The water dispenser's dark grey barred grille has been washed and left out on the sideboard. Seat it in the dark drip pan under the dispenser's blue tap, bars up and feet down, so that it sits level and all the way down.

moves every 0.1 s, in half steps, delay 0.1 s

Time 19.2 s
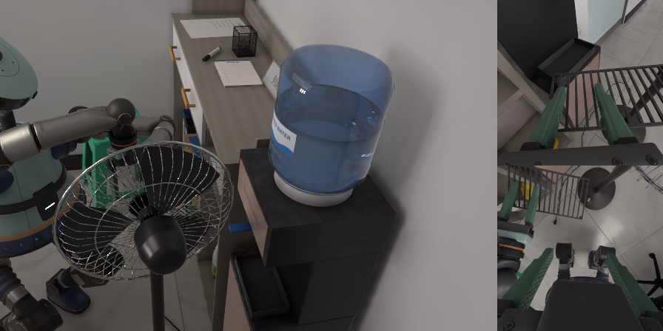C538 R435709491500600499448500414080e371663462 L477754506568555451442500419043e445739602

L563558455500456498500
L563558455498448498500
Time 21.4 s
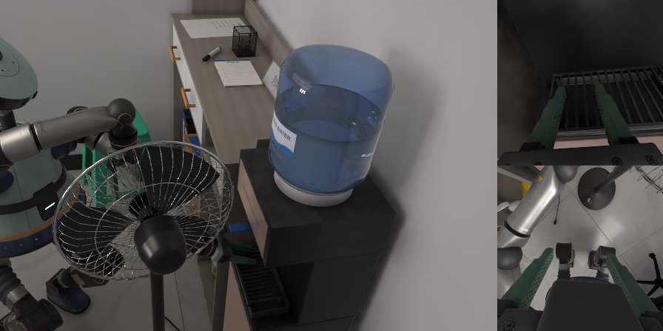C538 R435709491500600499448500414080e371663462 L528774494587545519522499402043e444744546

L520506502
L508510501
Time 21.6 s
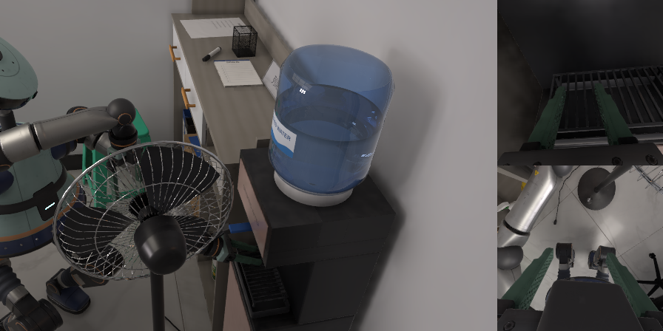C538 R435709491500600499448500414080e371663462 L530775494587545519522500402043e444743545

L502512500
L500518500
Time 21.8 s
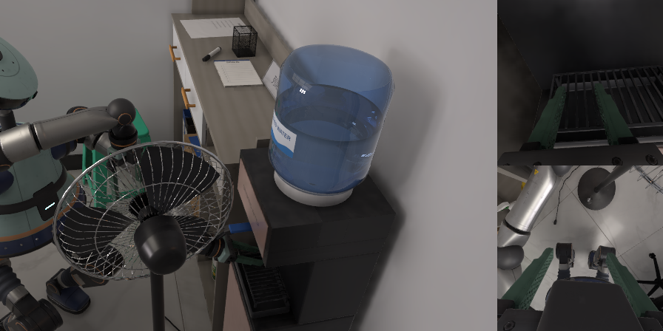C538 R435709491500600499448500414080e371663462 L530776494587545519522500402043e444743545

L500522500
L500524500
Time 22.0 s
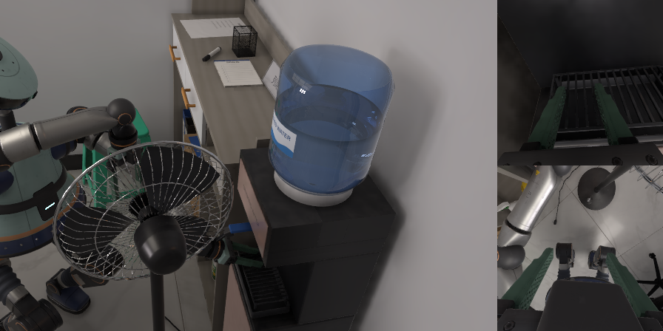C538 R435709491500600499448500414080e371663462 L530778494587545519522500402043e443744544

L500524498
L500522500
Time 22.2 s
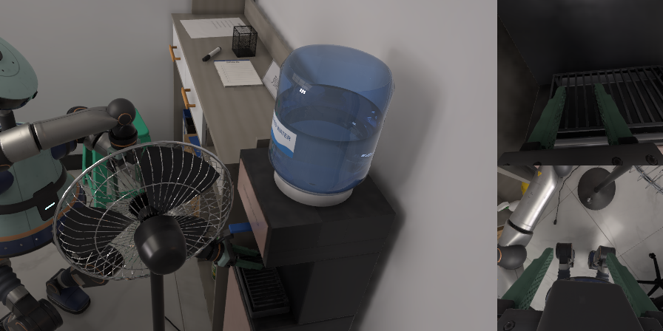C538 R435709491500600499448500414080e371663462 L530781493587545519522500402043e442745543

L500520500
L500516500
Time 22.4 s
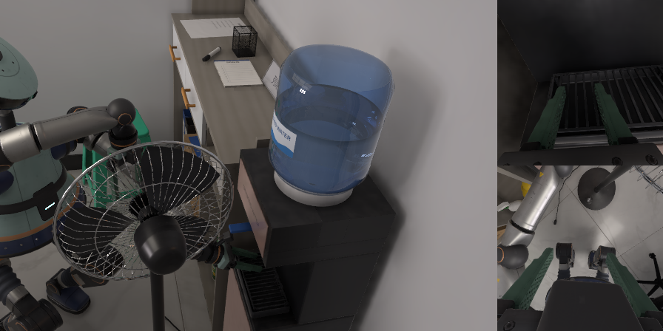C538 R435709491500600499448500414080e371663462 L530783494587545519522500402043e442745543

L500512500
L500508500
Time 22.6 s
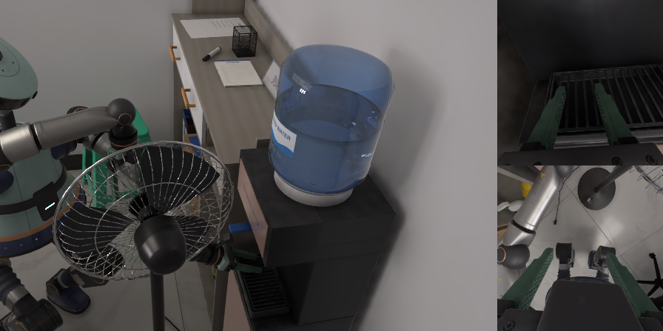C538 R435709491501600499448500414080e371663462 L530784493588544519522500402043e441746542

hold
hold
L498510500500500502510
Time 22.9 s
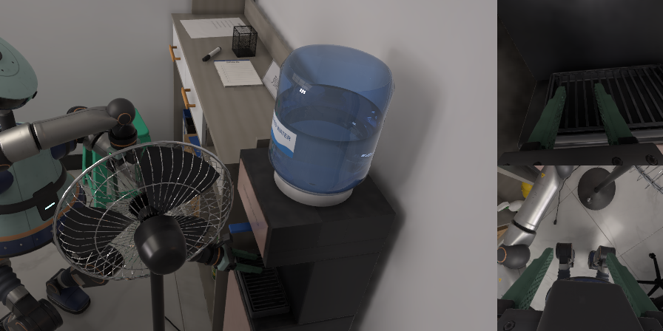C538 R435709491501600499448500414080e371663462 L530784493588544519522500402043e441746542

L498510500500500502506
hold
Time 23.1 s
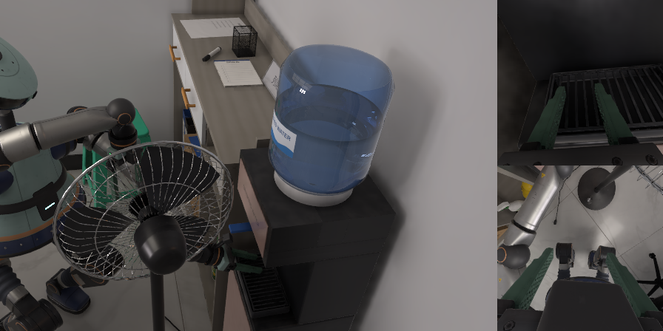C538 R435709491501600499448500414080e371663462 L530784493588544519521500402051e441746542

L500510502
L500502502
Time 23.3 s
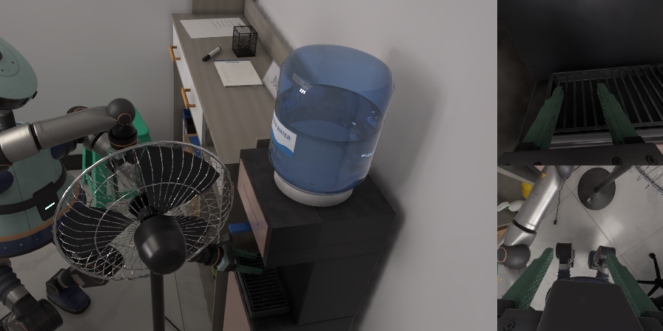C538 R435709491501600499448500414080e371663462 L530784493588544519521500402051e441746542

L500492502
L496478501
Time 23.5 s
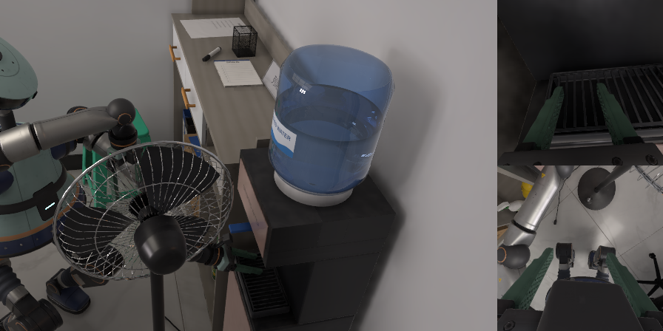C538 R435709491500600499448500414080e371663462 L530783493587545519522500402049e442746543

L488464498
L471464493500500500513
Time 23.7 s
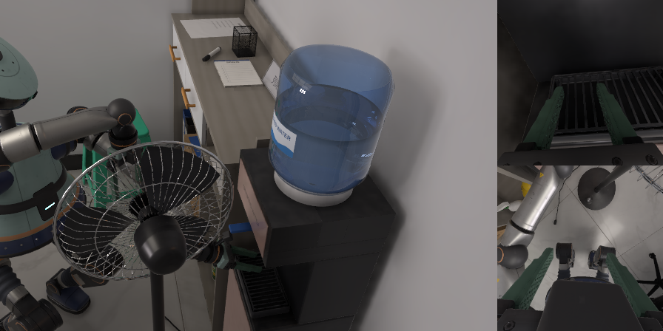C538 R435709491500600500448500414080e371663462 L528779493587545519521500402051e443745544

L449468489
L430476483
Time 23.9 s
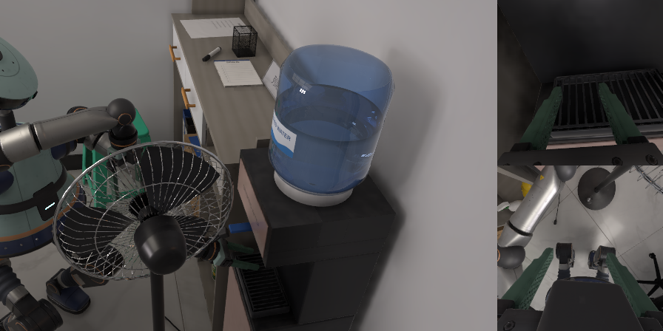C538 R435709491500600500448500414080e371663462 L524776492587545519521500402062e443746547

L420482481
L422490482
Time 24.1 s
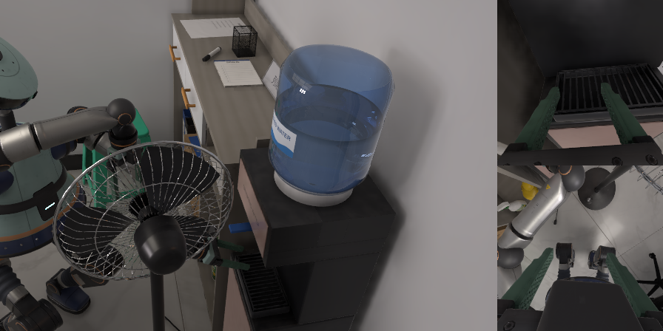C538 R435709491500600500448500414080e371663462 L515774490587545519521499402062e443747548

L430494485
L441496487
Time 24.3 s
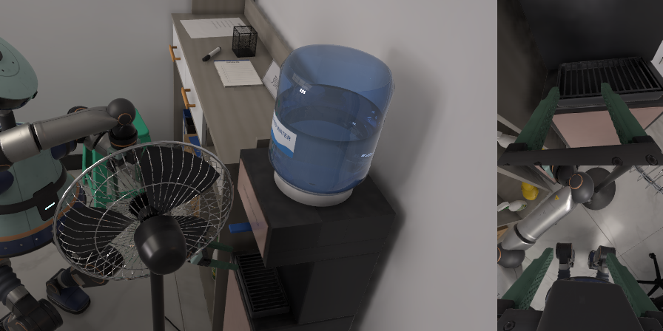C538 R435709491500600499448500414080e371663462 L505773488588545519521499402062e442749548

L453500489
L469500492
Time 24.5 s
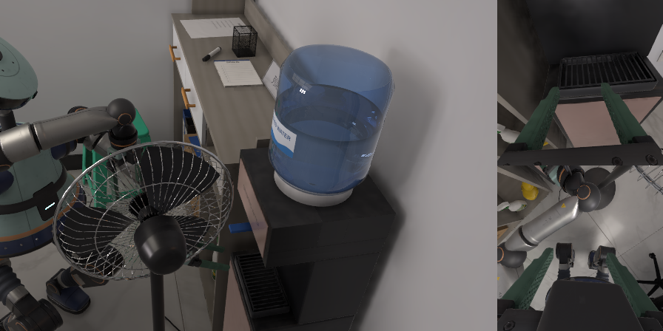C538 R435709491500600499448500414080e371663462 L501773487587545519521499402062e441750547

L487500496
L498500500
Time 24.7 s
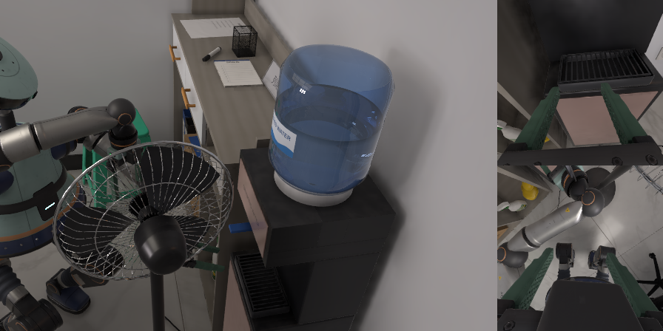C538 R435709491500600499448500414080e371663462 L500773487587545519521499402062e441750547

hold
hold
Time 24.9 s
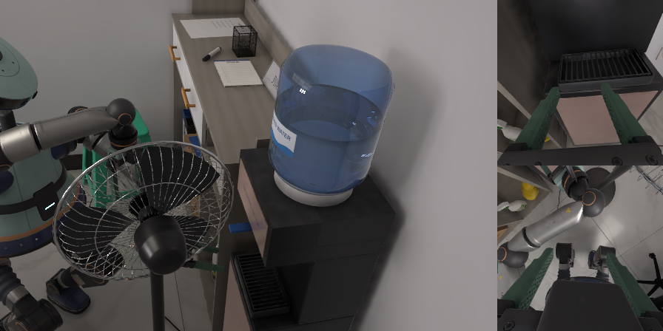C538 R435709491500600499448500414080e371663462 L500773487587545519521499402062e441750547

hold
hold
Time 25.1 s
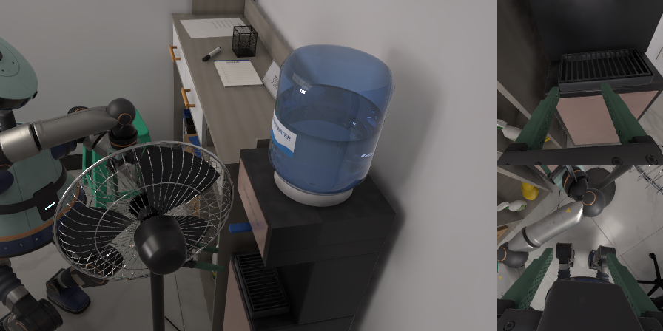C538 R435709491500600499448500414080e371663462 L500773487587545519522499402062e441750547

hold
hold
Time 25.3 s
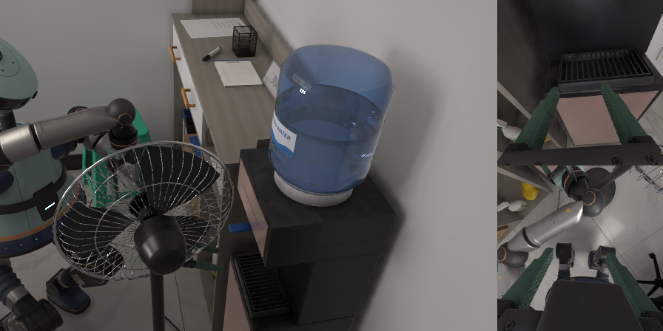C538 R435709491500600499448500414080e371663462 L500773487587545519522499402062e441750547

hold
hold
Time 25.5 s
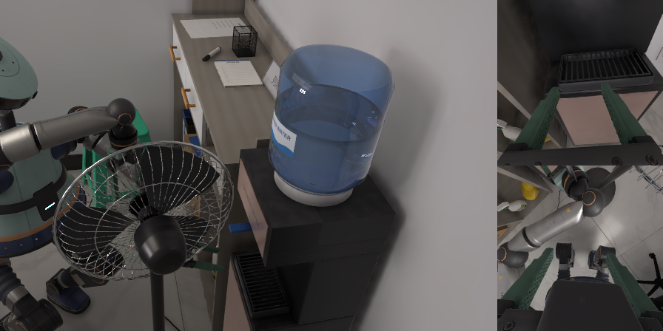C538 R435709491500600499448500414080e371663462 L500773487587545519522499402062e441750547

done
